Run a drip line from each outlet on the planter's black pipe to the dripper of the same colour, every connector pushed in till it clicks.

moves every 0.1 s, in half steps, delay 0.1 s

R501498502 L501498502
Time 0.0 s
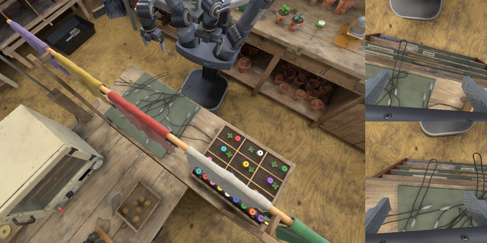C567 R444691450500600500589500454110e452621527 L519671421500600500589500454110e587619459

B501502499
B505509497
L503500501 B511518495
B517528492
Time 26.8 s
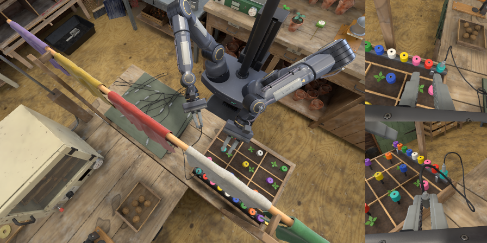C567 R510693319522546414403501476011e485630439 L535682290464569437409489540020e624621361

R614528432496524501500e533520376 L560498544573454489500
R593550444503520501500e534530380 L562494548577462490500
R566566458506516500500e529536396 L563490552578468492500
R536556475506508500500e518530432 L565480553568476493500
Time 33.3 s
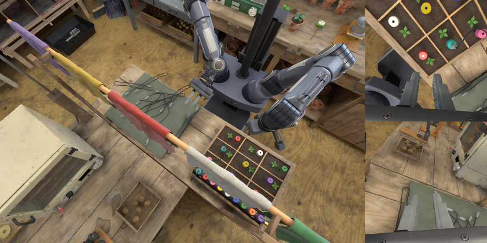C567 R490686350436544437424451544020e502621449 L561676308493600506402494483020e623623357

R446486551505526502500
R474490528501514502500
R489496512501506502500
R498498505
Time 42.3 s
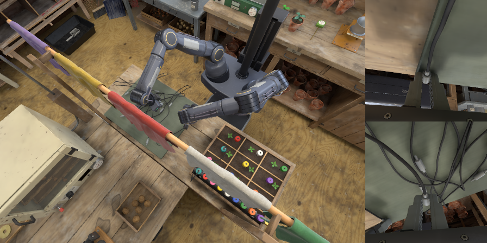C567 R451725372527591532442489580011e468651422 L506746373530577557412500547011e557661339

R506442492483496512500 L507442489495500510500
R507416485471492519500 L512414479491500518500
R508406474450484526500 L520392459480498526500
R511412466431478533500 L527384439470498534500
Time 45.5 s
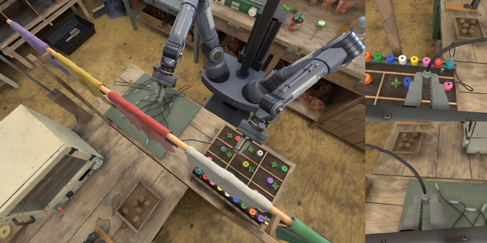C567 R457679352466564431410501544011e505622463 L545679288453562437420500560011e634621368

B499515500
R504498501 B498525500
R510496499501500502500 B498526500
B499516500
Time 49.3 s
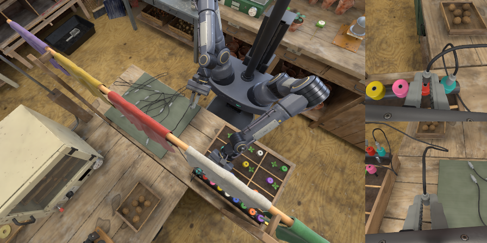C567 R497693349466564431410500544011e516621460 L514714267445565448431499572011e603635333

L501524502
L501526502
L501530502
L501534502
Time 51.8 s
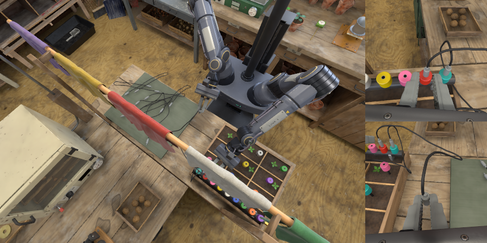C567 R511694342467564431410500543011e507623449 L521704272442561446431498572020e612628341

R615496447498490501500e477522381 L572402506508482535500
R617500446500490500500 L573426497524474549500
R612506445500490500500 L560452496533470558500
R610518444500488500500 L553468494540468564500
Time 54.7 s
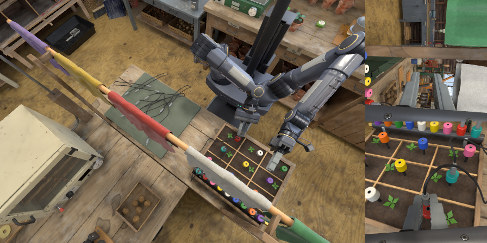C567 R559712316478565427404500528011e511639393 L570669268444512418486401495020e646621368

R499526503
R499522504
R499522504
R499526503
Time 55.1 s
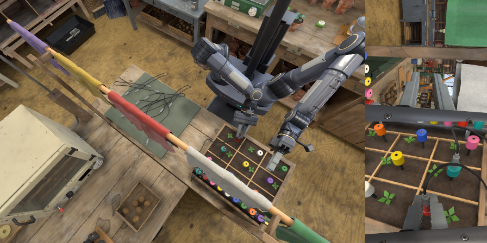C567 R559717315479565427404500528011e512641390 L570669268444512418486401495020e646621368

R499528503
R499534503
R499532503 L500498500
hold
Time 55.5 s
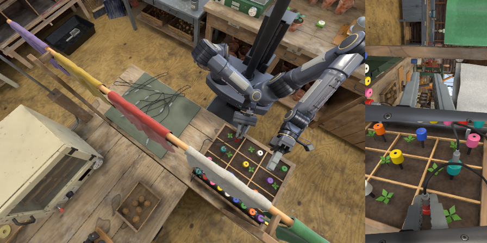C567 R559719316478563425404500529011e512641389 L570669269444512418486401495020e646621368

R499524503
R499510503
R499502503
hold
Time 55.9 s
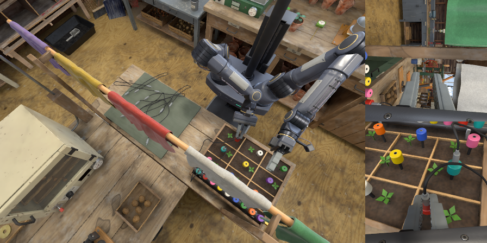C567 R559719315478564426404500528011e512641389 L570669268445512418486401495020e646621368

hold
R499498504500500500500
hold
hold
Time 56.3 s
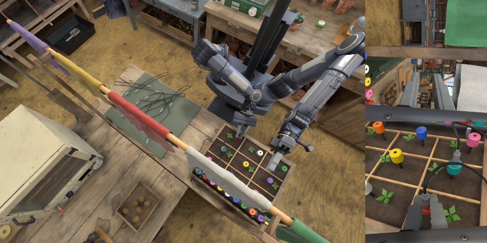C567 R559719315478565427404500528011e512641390 L570669268444512418486401495020e646621368

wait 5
R499498503500500500510
R499498503500500500509
hold
hold
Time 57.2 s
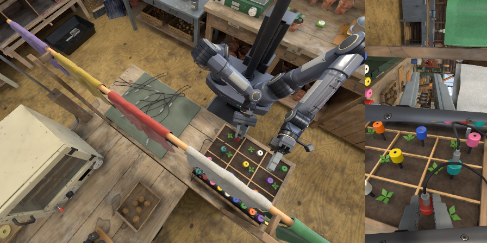C567 R559719315479565427404500528021e512641390 L570669268444512418486401495020e646621368

hold
R503494508
R503490516501496502500
R506466528495492504500
R506434542486488507500
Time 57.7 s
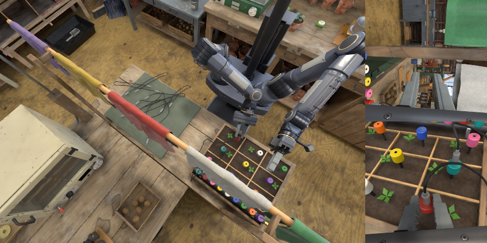C567 R560718317479565427404500527020e512640390 L570669268444512418486401495020e646621368

R493400553476490511500
R473382554473496514500
R440380551470498523500
R409394547472498533500
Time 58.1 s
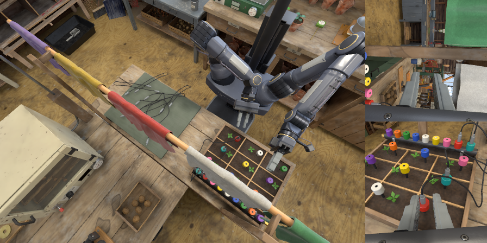C567 R558700326480552417402496521020e510630407 L570669268444512418486401495020e646621368

R388418544478490550500
R378436539485482571500
R374454540496480586500
R370466542506484589500
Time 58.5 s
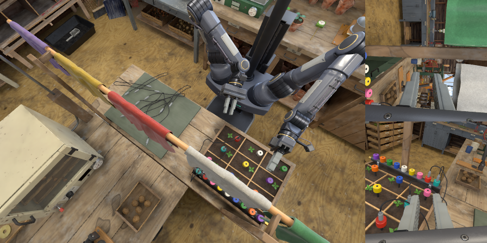C567 R533680336472526408411458515020e509621444 L570669268444512418486401495020e646621368

R367474545514490586500
R366476547518498581500
R374472547517506566500
R389468546513512548500
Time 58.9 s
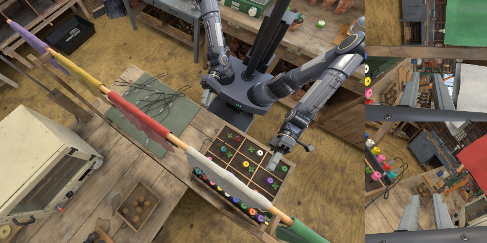C567 R509675344466518408445416504020e518621462 L570669268444512418486401495020e646621368

R419472535506514530500
R451478524501512515500
R481488511
R495494504
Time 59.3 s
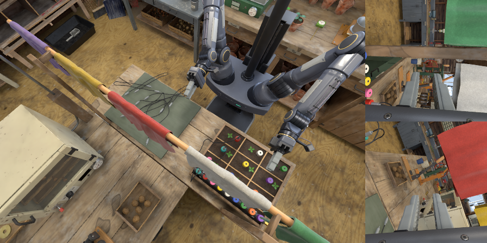C567 R490670352454513412469405502020e526622470 L570669268444512418486401495020e646621368

hold
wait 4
R503500501
hold
hold
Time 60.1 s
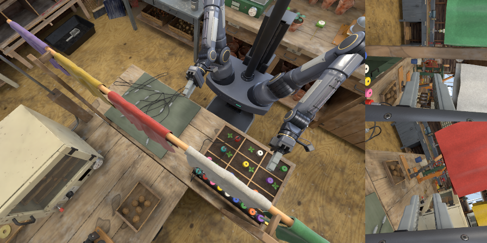C567 R490670352454513412468405503020e525621470 L570669268444512418486401495020e646621368

hold
B500497500
B500489500
B500478500
B500466500
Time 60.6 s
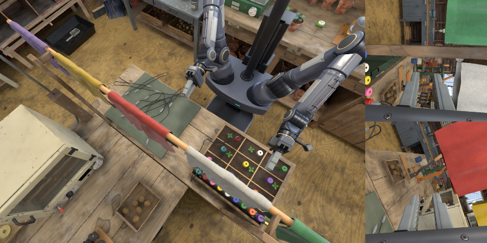C567 R488669354453513412468405502020e522621472 L567669270444512418486401494020e642621371

B501456499
B501448499
B501441500
B501435500
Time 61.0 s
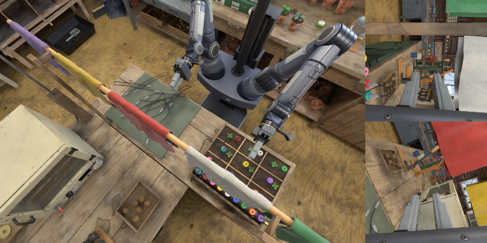C567 R470670367453513413468405503020e505621485 L549669283444512418486401495020e625621383

B501433499
B500432499
B500432499
B501434499
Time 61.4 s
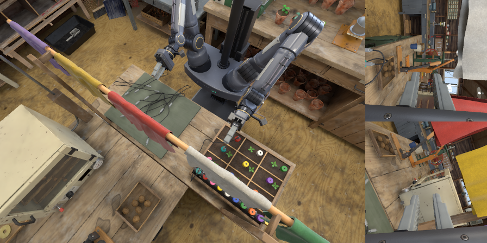C567 R449670382453513413468405503020e487621497 L529669298444512418486401495020e607621395

B501440499
B501446500
B500454500
B500465500
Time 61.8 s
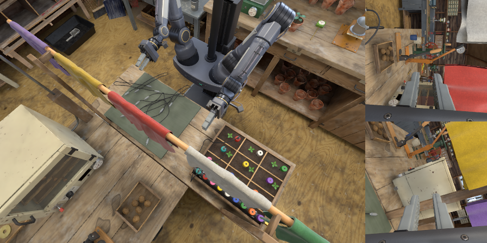C567 R426670398453513413468405503020e463621515 L506669314444512418486401495020e583621413

R506498498 B500476500
B500486500
hold
hold
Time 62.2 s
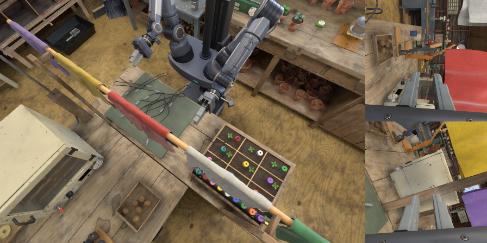C567 R421670402453513413468405503020e457621519 L500669318444512418486401495020e577621417

hold
hold
hold
hold
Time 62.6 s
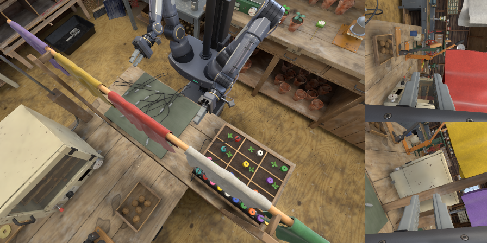C567 R422670402453513413468405503020e457621519 L501669318444512418486401495020e577621417

hold
R494506500502500499500 L493506505502502499500
R485516499506500500500 L482516509504502501500
R468536494520496510500 L457534517510504505500
R453556493533488522500 L435554525517504511500
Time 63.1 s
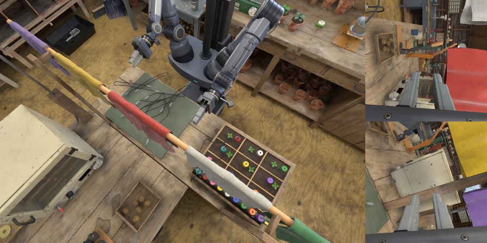C567 R420671401453515413468405501020e456621518 L499670318443514419486401493020e576621416

R448562491544478533500 L415568530528500524500
R453560493551472541500 L405576536537494538500
R458554494553466549500 L398578540545484550500
R463550496554462551500 L401578539550476557500
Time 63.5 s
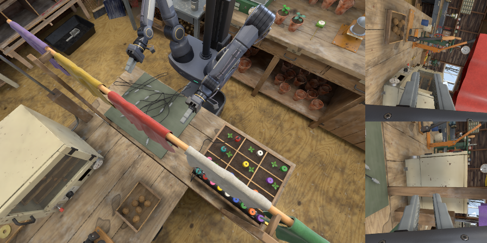C567 R409685399461534414497407464020e449621511 L480686325441520422507405471020e558622403

R466544499552462550500 L410574534550468557500
R468540499549462548500 L418572531551462554500
R468540499551460548500 L424570531554456551500
R468540499551460548500 L433568526555454548500
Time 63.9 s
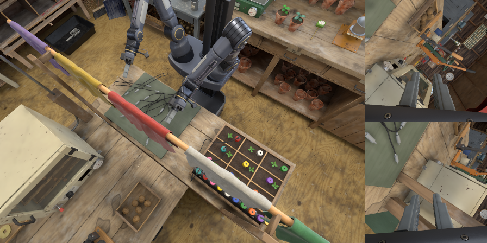C567 R402693398468551420536428440020e445621507 L463700332450526418546428449020e541625396

R466540501549462548500 L442566523553450543500
R465540502551462548500e483502451 L449566522556446538500
R462542501553462547500e483504445 L451568524556446533500
R460544499552464545500e477508442 L456570520557446529500
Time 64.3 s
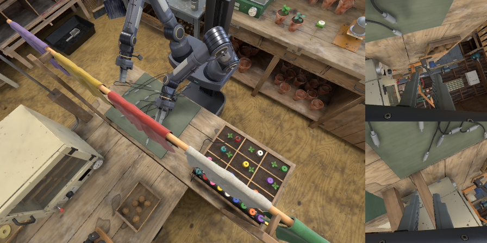C567 R395703398469568434572472437020e440622499 L449715337469547417582470452020e523632393

R453548500548470540500 L465570515552450522500
R453548498541476532500 L470568513546456516500
R465536497526488519500 L482552509530472506500
R480522498512498509500 L492532503516486503500
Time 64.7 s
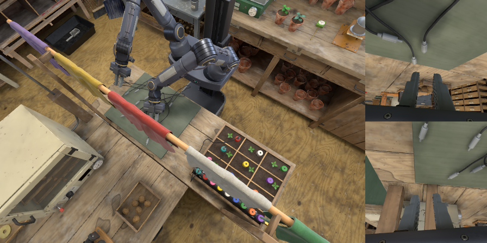C567 R385713398461579452587515454020e435624486 L441729340488572432598498480020e511641388

L500512500
R501500502500500500500
hold
hold
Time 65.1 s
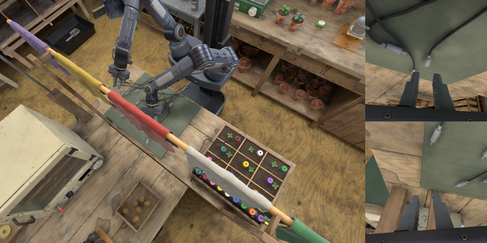C567 R382716397459580456587520456020e433625483 L439734340491577436599500486020e509645386

hold
hold
L504498501
R504498501 L506498498
hold
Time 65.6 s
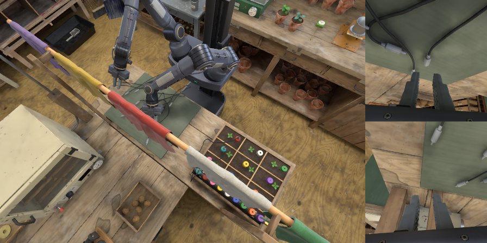C567 R382716397459580456587520456020e433626483 L439734340491577436599500486020e509645386

hold
hold
L500518487500504500500
L498536475500506500500
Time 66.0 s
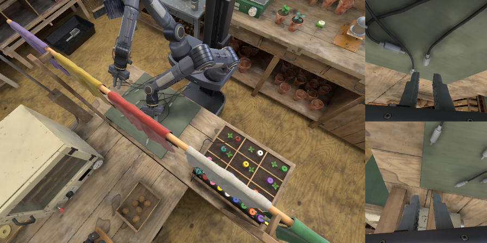C567 R382716397459580456587520456020e433625483 L439734340491577436599500486020e509645386

R502498499 L498546471500508500500
L498542477500508500500
L501532485
L500524494
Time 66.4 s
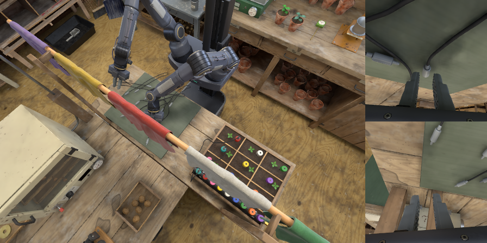C567 R382716397459580456587520456020e433626483 L439744334488577437598500481020e507650382

L501512497
hold
hold
L503498501500500500480
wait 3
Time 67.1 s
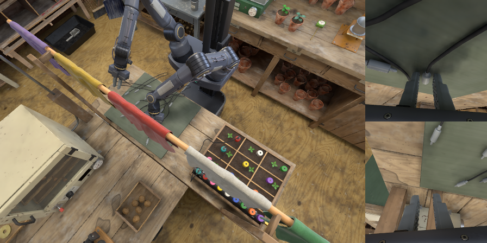C567 R382716397459580456587520456020e433625483 L439746333488577437598500481020e506651381

hold
hold
hold
hold
R508500493 L506492506
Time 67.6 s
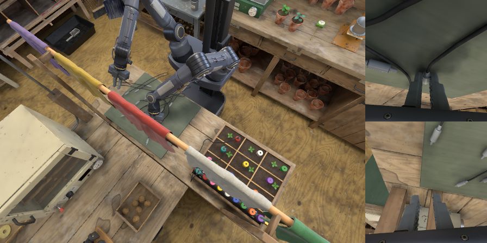C567 R382716397459580456587520456020e433625483 L439746333488577437598500481011e506651381

R516502479 L515484512499502498500
R535506454499498498500 L536468519499504496500
R554510426499494496500 L560454525499504496500
R575512399496490495500 L588448526500502494500
